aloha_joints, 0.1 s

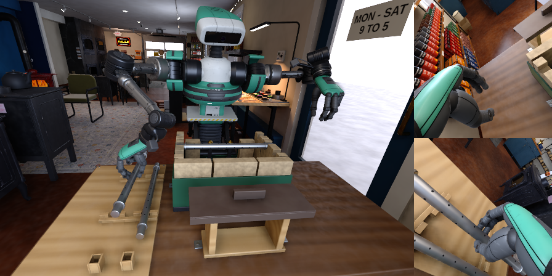R joints 106 42 -121 88 -104 97 -48, 510 -324 89, -15 1 -99, 1 -100 -1, 17, tips 16 32 123, 24 63 125, 6 64 125, -10 41 57, -21 40 52. L joints 132 88 -109 125 77 -74 41, 456 325 287, 0 -1 -100, -100 -4 0, 38, tips 15 -20 124, 24 -73 125, 7 -73 125, -10 -40 66, -22 -39 60. Torso joints 246. Base. Camera 1072 -157 455, -92 12 -38, 11 99 4
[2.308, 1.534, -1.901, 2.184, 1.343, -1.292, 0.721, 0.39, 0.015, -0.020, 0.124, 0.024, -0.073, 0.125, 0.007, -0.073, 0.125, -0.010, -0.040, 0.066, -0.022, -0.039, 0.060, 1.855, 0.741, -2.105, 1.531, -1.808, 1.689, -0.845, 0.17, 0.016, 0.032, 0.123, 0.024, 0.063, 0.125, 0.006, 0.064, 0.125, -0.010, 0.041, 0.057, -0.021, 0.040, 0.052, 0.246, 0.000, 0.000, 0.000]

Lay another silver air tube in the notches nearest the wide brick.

[2.308, 1.535, -1.902, 2.184, 1.342, -1.291, 0.720, 0.39, 0.015, -0.020, 0.124, 0.024, -0.073, 0.125, 0.007, -0.073, 0.125, -0.010, -0.040, 0.066, -0.021, -0.039, 0.060, 1.951, 0.768, -2.068, 1.596, -1.781, 1.779, -0.893, 0.02, 0.017, 0.046, 0.119, 0.023, 0.056, 0.122, 0.006, 0.056, 0.122, -0.010, 0.041, 0.057, -0.021, 0.040, 0.052, 0.246, 0.000, 0.000, 0.000]
